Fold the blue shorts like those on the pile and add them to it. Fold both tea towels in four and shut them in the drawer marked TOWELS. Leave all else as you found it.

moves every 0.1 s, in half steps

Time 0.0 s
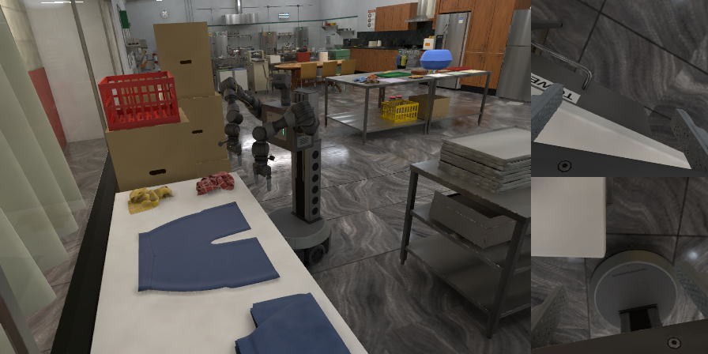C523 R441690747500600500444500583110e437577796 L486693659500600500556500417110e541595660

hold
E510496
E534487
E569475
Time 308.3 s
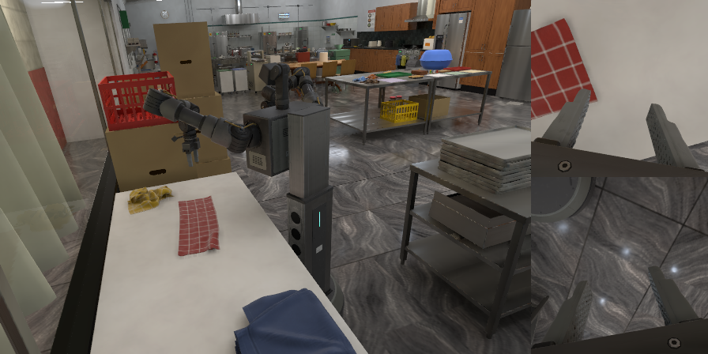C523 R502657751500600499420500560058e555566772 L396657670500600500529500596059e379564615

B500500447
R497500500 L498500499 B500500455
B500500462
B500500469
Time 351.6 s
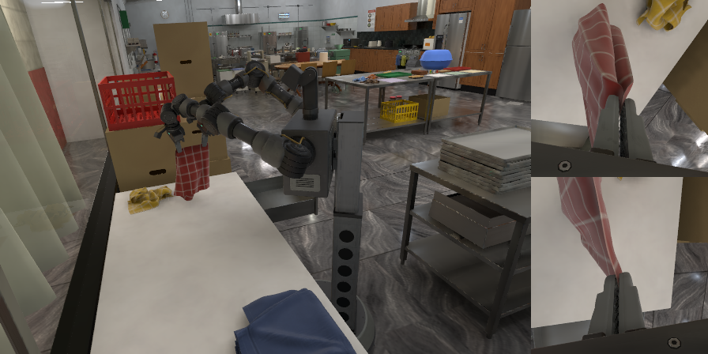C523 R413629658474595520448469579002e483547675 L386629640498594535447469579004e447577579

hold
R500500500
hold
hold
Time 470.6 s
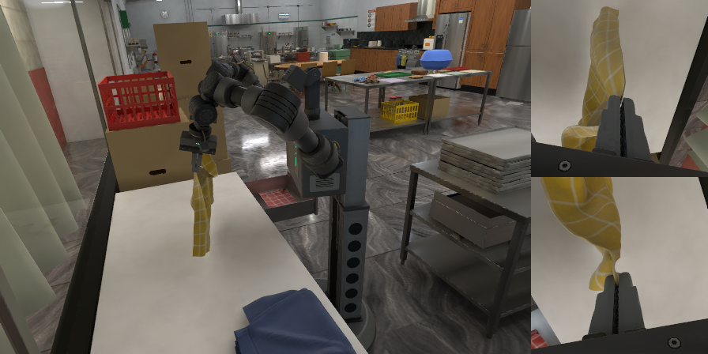C523 R425603591479595476404476487002e463540665 L435603507474595518404476488002e503544457

hold
hold
hold
hold
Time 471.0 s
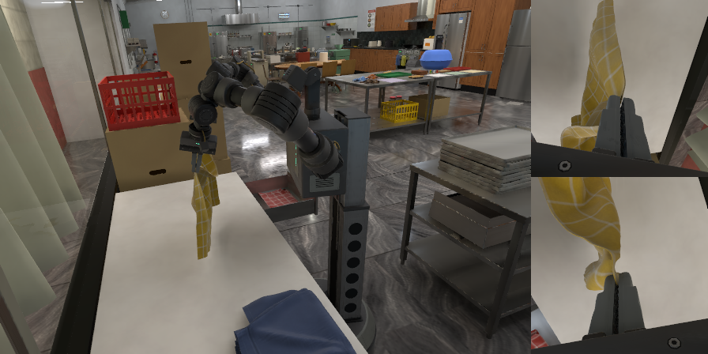C523 R425603591479595476404476487002e463540665 L435603507474595518404476488002e503544457

hold
hold
hold
hold
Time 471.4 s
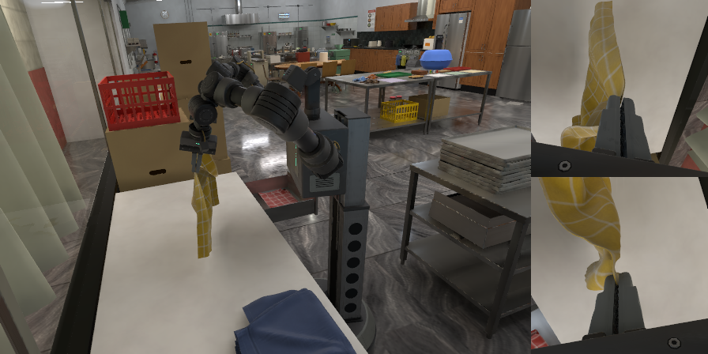C523 R425603591479595476404476487002e463540665 L435603507474595518404476488002e503544457

hold
hold
hold
hold
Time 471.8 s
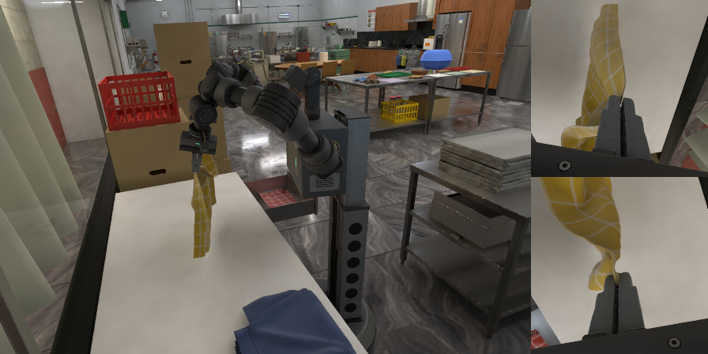C523 R425603591479595476404476487002e463540665 L435603507474595518404476488002e503544457

hold
hold
hold
hold
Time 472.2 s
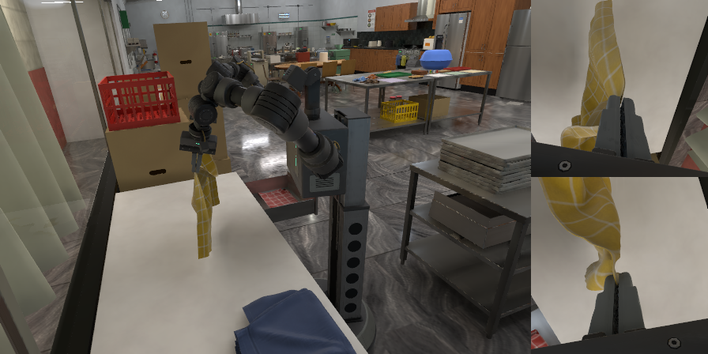C523 R425603591479595476404476487002e463540665 L435603507474595518404476488002e503544457

hold
hold
hold
hold
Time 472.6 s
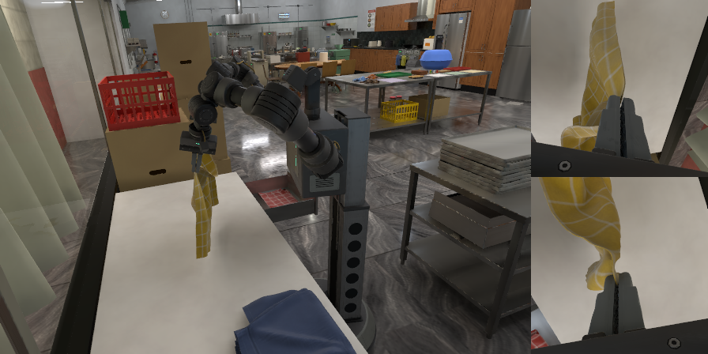C523 R425603591479595476404476487002e463540665 L435603507474595518404476488002e503544457

hold
hold
hold
hold
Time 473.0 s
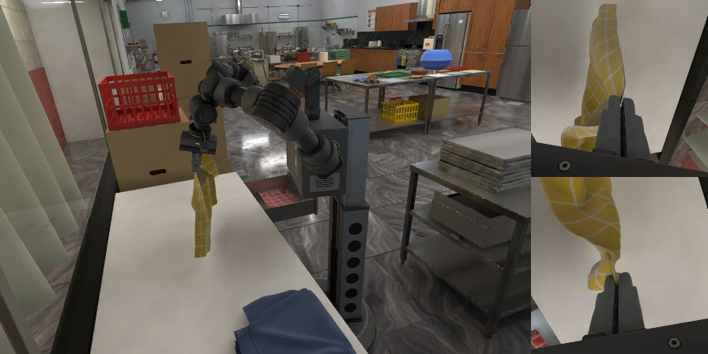C523 R425603591479595476404476487002e463540665 L435603507474595518404476488002e503544457

hold
hold
hold
R502498533500498500500 L515498517500498500500
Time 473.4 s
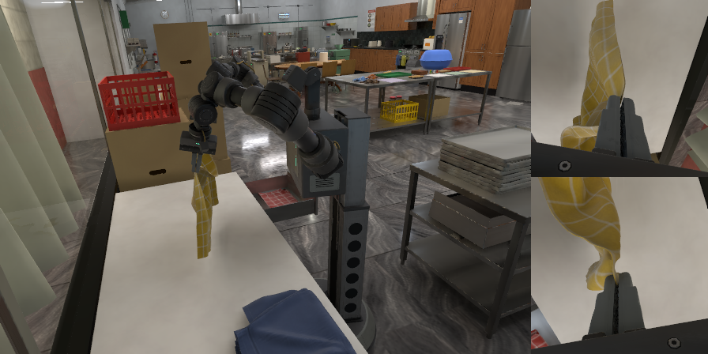C523 R425603591479595476404476487002e463540665 L435603507474595518404476488002e503544457

R505496568500494498500 L530498534500494498500
R507494591500492498500 L539496549500492498500
R508496593500492498500e532500574 L541494553500492498500
R509498587500494498500e542492567 L541496551500492498500
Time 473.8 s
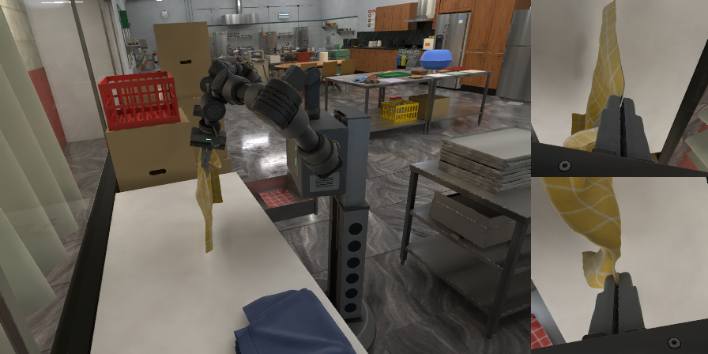C523 R426603608482595475404477483002e466542678 L442602516474595517404477483002e504543458

R511498580501494496500e541496563 L540498545501494496500
R514496576503494496500 L542500545501494496500
R513496578502492498500 L541498549501494496500
R513498578500492498500 L543498553500492498500
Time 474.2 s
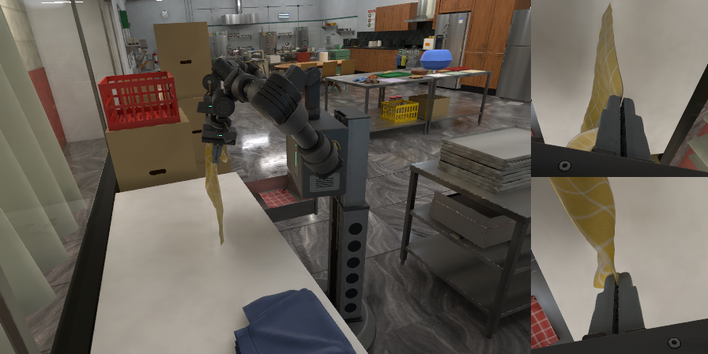C523 R428602623484596475405479478002e474542691 L450602525475596516405479479002e503540462

R515500578500494498500 L542498555500492498500
R518502575501494496500e542502547 L544500554501494496500e501478527
R519500571503494496500e547496542 L545500552503494496500
R519498567503494496500e543500539 L547500552503494496500
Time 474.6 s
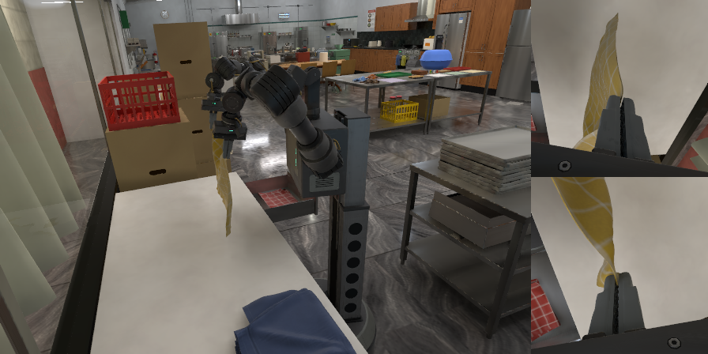C523 R431602637487596475405481474002e481544701 L459602535476596515405480474002e503535467

R521500567503494496500e535510540 L548500554503494496500
R521502567501494496500 L548502556501494496500
R522502565501494496500 L546502558501494496500
R519502557 L541502553501496496500
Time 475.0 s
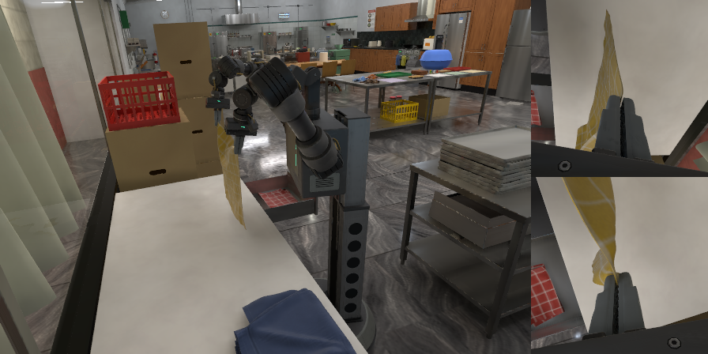C523 R436602650490596475406483470002e488546709 L468603546477596514406482470002e503531474

R518502544502496498500 L536502544501496496500
R514502531502496498500 L529502530
R512500521 L520502520502498498500
R506500511500498498500 L510500510
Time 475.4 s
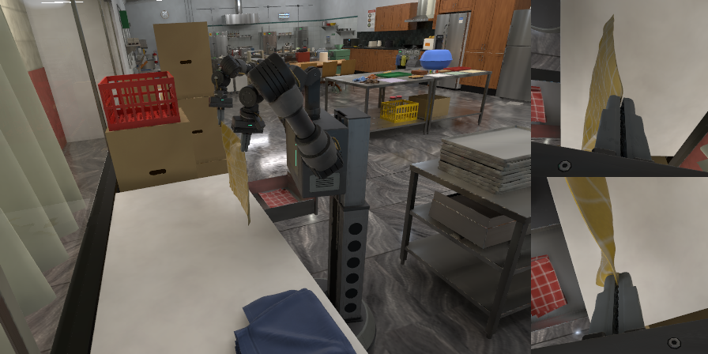C523 R438603656491597475407484468002e491548713 L473603552478597515407484468002e502529479

L503500505
hold
R500500500
hold
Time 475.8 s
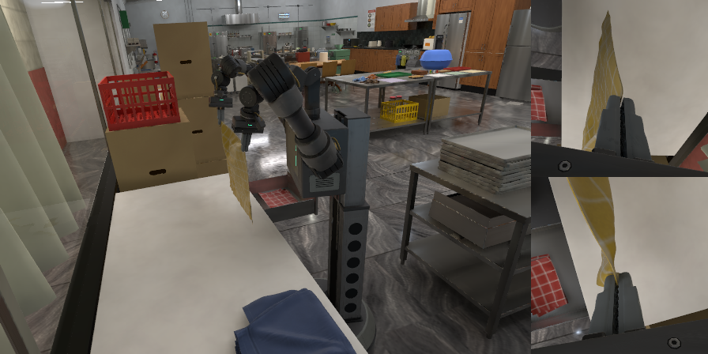C523 R438603657492597475407484468002e491548713 L473603552479597515407484468002e501529479

hold
hold
hold
hold
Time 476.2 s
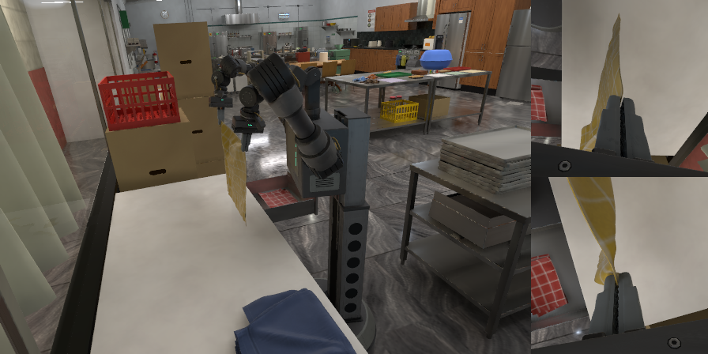C523 R438603657492597475406484468002e491549713 L473603553479597515407484468002e501529479

hold
hold
hold
hold
